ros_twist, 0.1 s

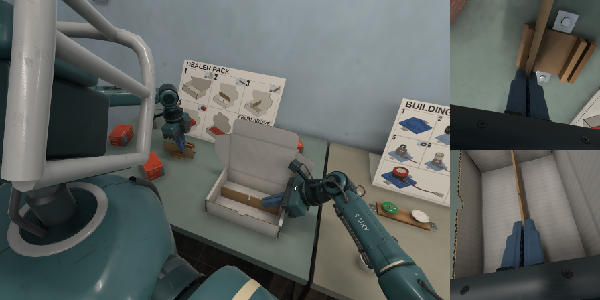R 451 -91 827, -19 73 -65, 97 25 0, 2. L 475 278 824, 4 -16 -99, 97 25 0, 2. Base. Camera 4 -250 1387, 63 45 -63, 60 -80 4

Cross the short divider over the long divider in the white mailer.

right_twist: {linear: {x: 0.000, y: 0.000, z: 0.000}, angular: {x: 0.00, y: 0.00, z: 0.00}}
right_gripper: {position: 0.000}
left_twist: {linear: {x: -0.001, y: -0.010, z: 0.100}, angular: {x: 0.02, y: 0.05, z: 0.08}}
left_gripper: {position: 0.000}
cmd_vel: {linear: {x: 0.000, y: 0.000}, angular: {z: 0.00}}
